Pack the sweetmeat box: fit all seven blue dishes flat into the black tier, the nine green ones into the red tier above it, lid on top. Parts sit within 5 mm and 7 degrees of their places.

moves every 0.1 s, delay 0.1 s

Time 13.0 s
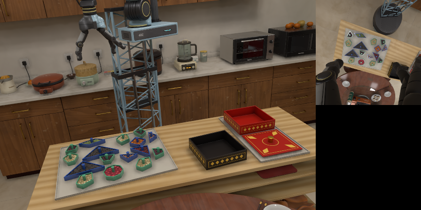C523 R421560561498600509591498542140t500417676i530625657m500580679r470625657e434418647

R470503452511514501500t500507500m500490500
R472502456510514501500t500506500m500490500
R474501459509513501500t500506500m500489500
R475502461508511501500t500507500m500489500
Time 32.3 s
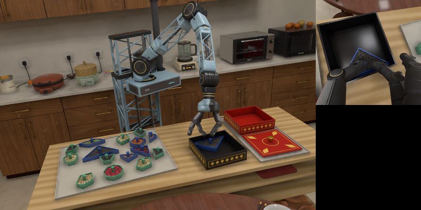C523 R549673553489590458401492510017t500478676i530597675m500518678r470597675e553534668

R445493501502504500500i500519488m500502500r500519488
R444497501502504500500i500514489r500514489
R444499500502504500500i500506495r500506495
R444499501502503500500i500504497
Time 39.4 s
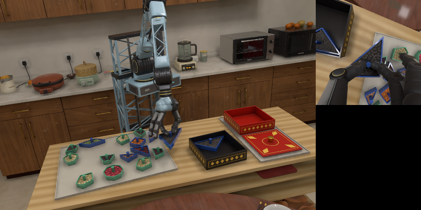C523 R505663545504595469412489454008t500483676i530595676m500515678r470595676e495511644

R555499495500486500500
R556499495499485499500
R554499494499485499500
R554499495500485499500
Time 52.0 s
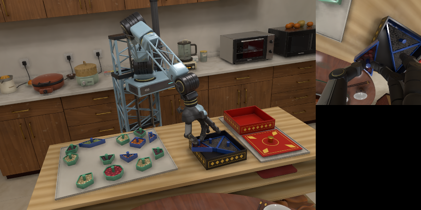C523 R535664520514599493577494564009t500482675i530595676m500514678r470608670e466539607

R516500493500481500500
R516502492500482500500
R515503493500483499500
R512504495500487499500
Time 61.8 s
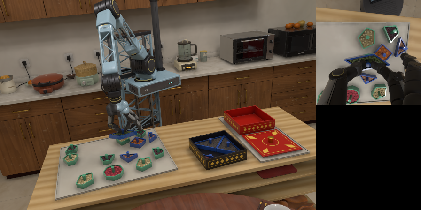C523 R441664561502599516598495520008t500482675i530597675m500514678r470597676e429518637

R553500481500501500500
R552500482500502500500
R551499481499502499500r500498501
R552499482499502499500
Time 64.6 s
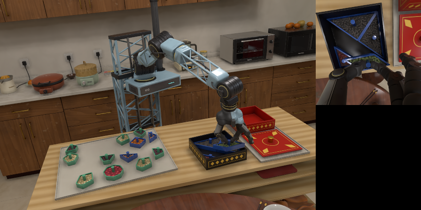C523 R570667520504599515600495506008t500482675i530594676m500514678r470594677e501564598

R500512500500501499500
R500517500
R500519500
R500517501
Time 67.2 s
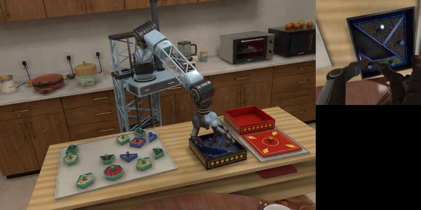C523 R541671523507599511600493504020t500477676i530619661m500520678r470619661e481549602

R446500508499501499500
R448499508499501499500r500501499
R448499508498500500500
R447500509
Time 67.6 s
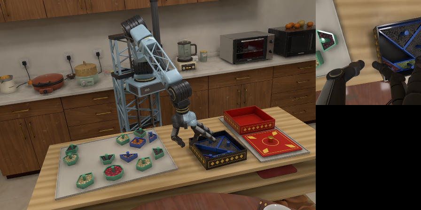C523 R519670526508599508600492503020t500477676i530624657m500521678r470625657e465541606

R447499509499501500500
R447499508499501500500
R447500508498501500500
R448500508
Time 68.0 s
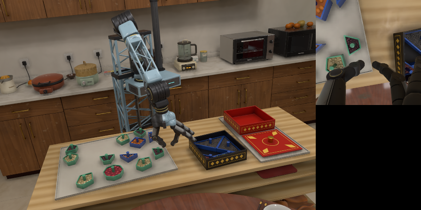C523 R495670529508599506600492503020t500477676i530624657m500521678r470624657e453535612

R448499509499501500500
R447500508498501499500
R447501509
R448501509499500500500
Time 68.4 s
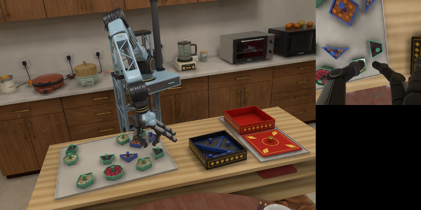C523 R473670532509600503600491502020t500477676i530624657m500521678r470624657e441531618

R452504508498500500500
R456507507
R467511505
R480513503
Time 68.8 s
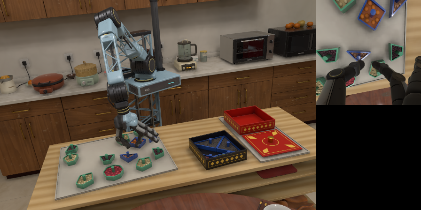C523 R451672534510599500599490502020t500477676i530624657m500521678r470624657e430530622

R492509501
R497503501499501500500
hold
hold
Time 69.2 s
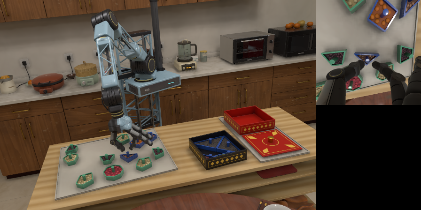C523 R446676535510599500599490502020t500477676i530624657m500521678r470624657e426532622

R501507500500500501500
R500514500
R500516500
R500514500
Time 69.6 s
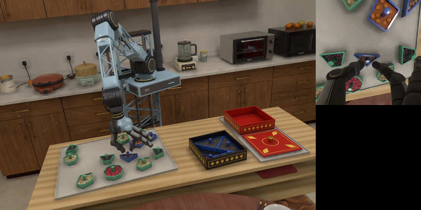C523 R446679535510600500600490501020t500477676i530624657m500521678r470625657e427533621

R501508500
hold
hold
Rt500501500m500498500
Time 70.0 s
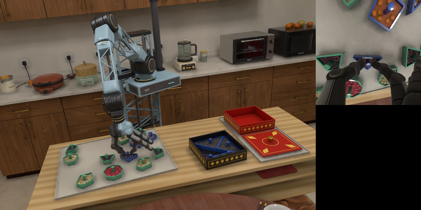C523 R446683535510600500600490501020t500477676i530624657m500521678r470625657e427535619

Rt500504500m500495500
hold
Rt500504500m500495500
Rt500504500m500495500
Rt500501500m500499500
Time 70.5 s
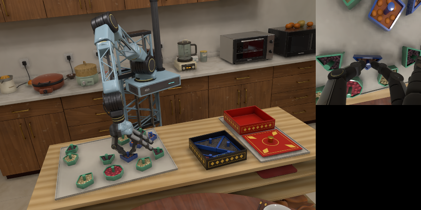C523 R446683535510600500600490501012t500481676i530624657m500516678r470625657e427535619

Rt500502499i500499501m500495498r500499501
Rt500505498i500495504m500490496r500494505
Rt500508497i500493506m500487494r500493506
Ri500493506r500492506
Rt500509497i500492506m500488495r500492506
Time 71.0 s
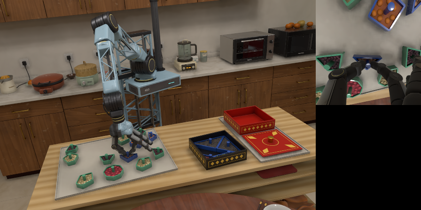C523 R446683535510600500600490501009t500482676i530619662m500514677r470618662e427535619

Ri500492506r500492506
Ri500492506r500492505
R500498500i500492505r500492505
R500488500i500492505r500492505
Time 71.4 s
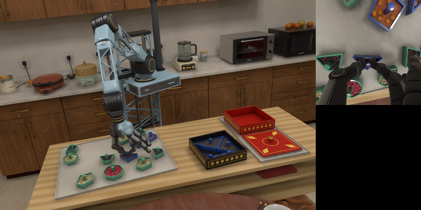C523 R446683535510600500600490501009t500482676i530611668m500514678r470609668e427535619

R501477500i500495503r500492505
R509469501500495500500i500495503r500492505
R518468501500489500500i500496502r500492504
R525474501500485500500
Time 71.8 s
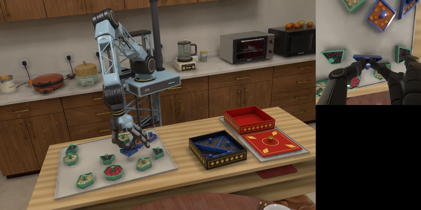C523 R449672535510600500599490507009t500482676i530603673m500514678r470600674e428531622

R530483502501482500500i500497501
R532490501501481500500i500497501r500498501e504500498
R532493501500481500500i500496501r500498501
R531495502500481500500i500496502
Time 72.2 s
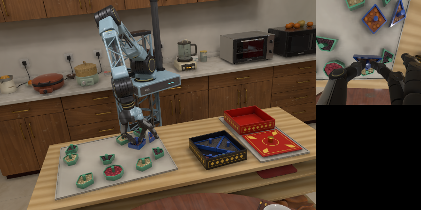C523 R461666536509600503594491533009t500482676i530599675m500514678r470596676e431528624

R532496501500481500500
R532497501500482500500
R532498502500482499500
R532499502500481499500
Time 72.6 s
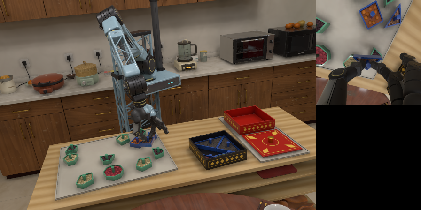C523 R475664537508600505581491558009t500482676i530596676m500514678r470595676e434528622

R532499501500481500500
R532499501500481500500
R533499502500481500500
R531500502500482500500
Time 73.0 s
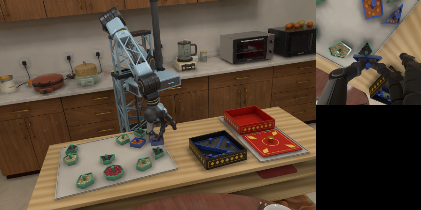C523 R489664538506600507561491579009t500482676i530595676m500514678r470595676e438531619

R532500501500481500500
R532500501500481500500
R532500502500481500500
R532500502500482500500
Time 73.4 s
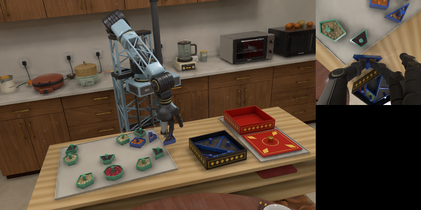C523 R503664540504600509536490593009t500482676i530595676m500514678r470595676e443534614

R532500502500481500500
R532500501500481499500
R532500502500481500500
R531500502500482500500
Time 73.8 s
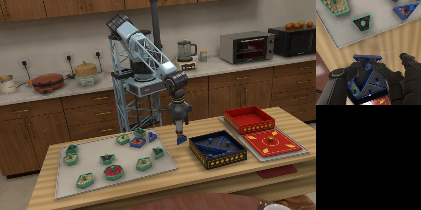C523 R516664541501599510508490599009t500482676i530595676m500514678r470595676e448537610

R532500501500482500500e512512489
R530501502500482500500
R528503502500483500500
R522504502500487500500
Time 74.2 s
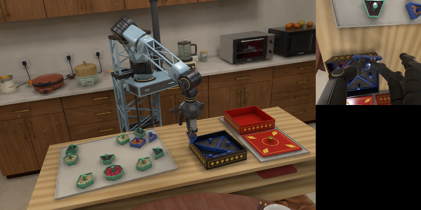C523 R529665542498599510481490598009t500482676i530595676m500514678r470595676e455542605

R516506501499491499500
R508504500
R502501500500499500500
R500500500
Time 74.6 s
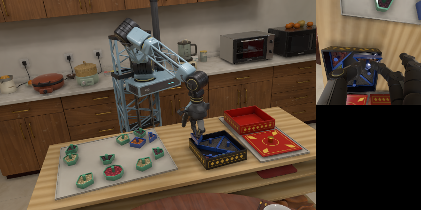C523 R535666543497600509470490595009t500482676i530595676m500514678r470595676e458545603

hold
R500501500
R500506500499499500500
R499512500498499500500
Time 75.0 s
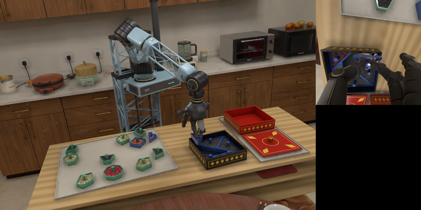C523 R535667542497600510470490595009t500482676i530595676m500514678r470595676e459546603

R500517501
R500519501
R500519500
R499516500
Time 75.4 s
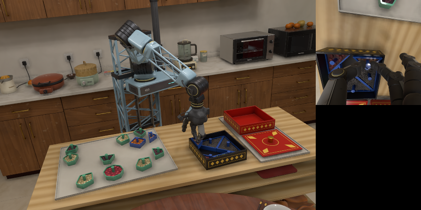C523 R535675542497600508469491595009t500482676i530595676m500514678r470595676e460548601

R500513500
R501512500
R500512500
R500511501
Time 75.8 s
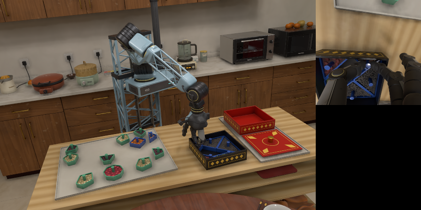C523 R535681542497600508469491595009t500482676i530595676m500514678r470595676e460551599

R500506501
R500502500
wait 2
R500500500t500506498i500499500m500491497
R500499500t500502499i500499500m500497499
R500498500t500499500i500501500m500501500
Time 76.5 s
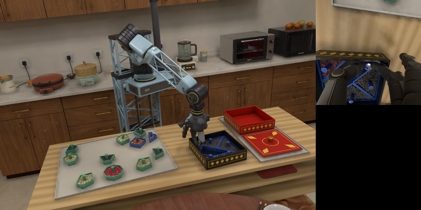C523 R535683542497600508469492595009t500482675i530595677m500514678r470595676e461552598

R500495500i500501500
R500486500t500499500
R497477501500501501500t500499500m500500499
R483476507500505502500t500497500m500503500
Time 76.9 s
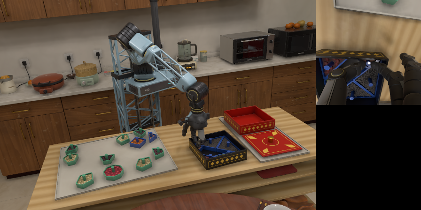C523 R535679542497600508469492595012t500481676i530596676m500516678r470595676e460551599

R469481513500509504500t500497500i500514492m500505500r500515492
R456487516500512505500t500497500i500521488r500517491e481475520
R451493519500515505500i500521486r500520487e480476521
R448497520500516506500i500513490r500516489e482478521
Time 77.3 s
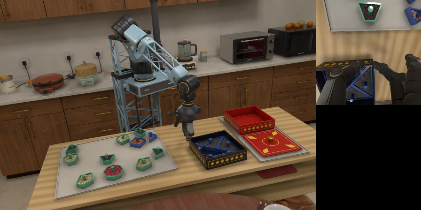C523 R520672548493599508484491598019t500478676i530612668m500520678r470608669e455541607

R449498520501515506500i500505496r500513490e485480520
R449499519501515506500i500506495e486482519
R448499519502516506500i500505496r500503497
R448499520502516506500i500505496r500504496
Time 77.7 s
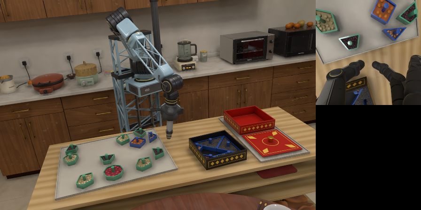C523 R497671555487599510508491599020t500477676i530618663m500521678r470621660e447531615

R449500519502515506500i500505496
R449501519502515506500i500505496
R449501519503515505500i500504496
R451503518503515505500
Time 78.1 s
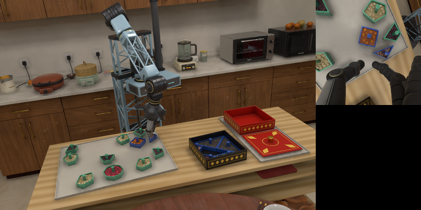C523 R475671563482597516532491594020t500477676i530622659m500521678r470621660e442525623

R455506516503513505500i500502498
R468511512503510504500
R480514508502506502500
R491510503
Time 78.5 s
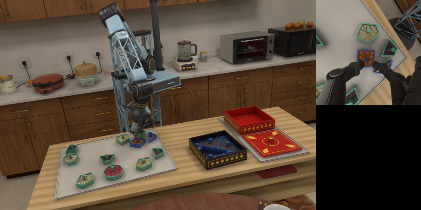C523 R458674569480595523548490587020t500477676i530625657m500521678r470621660e437524626

R497503501500501501500
hold
hold
R501506500
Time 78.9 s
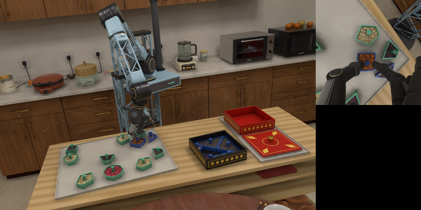C523 R456676570479595523550490586020t500477676i530625657m500521678r470621660e436525625

R501513500500499501500
R501515500
R500513500
R500507500
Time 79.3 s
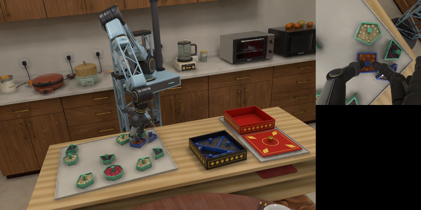C523 R456681570478595523549490586020t500477676i530625657m500521678r470621660e437528622

R500503500
hold
Rt500501500m500499500r500503497
Rt500504500m500496500
hold
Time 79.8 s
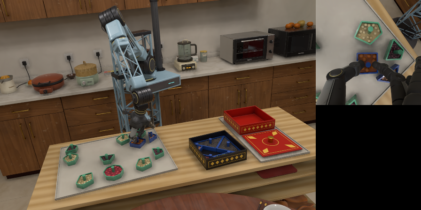C523 R456682570478595523549490586019t500478676i530625657m500520678r470621660e437529621

Rt500504500m500496500
Rt500504500m500496500
Rt500504500m500496500
Rt500499500m500499500
Rt500502499i500498501m500496498r500503497
Rt500505498i500493506m500491496r500500499
R500500500t500509497i500493506m500488495r500496503
